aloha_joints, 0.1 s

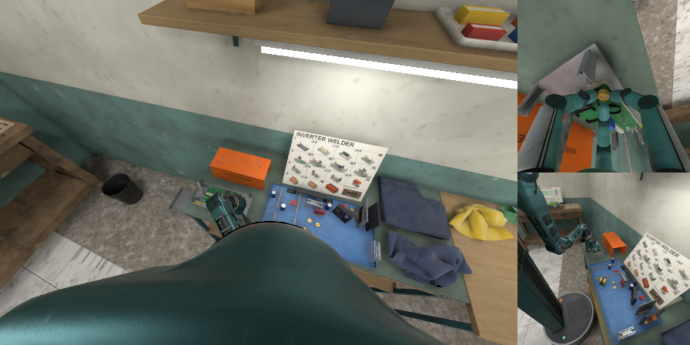R joints -42 1 98 -34 -96 -69, 378 198 42, 19 25 -95, -39 90 16, 18, tips 0 -20 152, 16 10 152, -11 6 151. Torso joints 791. Base. Camera 98 13 852, 53 10 -84, 19 -98 0
[-0.732, 0.014, 1.719, -0.592, -1.667, -1.206, 0.12, 0.000, -0.020, 0.152, 0.016, 0.010, 0.152, -0.011, 0.006, 0.151, 0.791, 0.000, 0.000, 0.000]

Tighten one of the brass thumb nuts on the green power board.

[-0.731, 0.010, 1.720, -0.596, -1.645, -1.247, 0.12, 0.000, -0.017, 0.153, 0.015, 0.008, 0.152, -0.015, 0.009, 0.152, 0.791, 0.000, 0.000, 0.000]
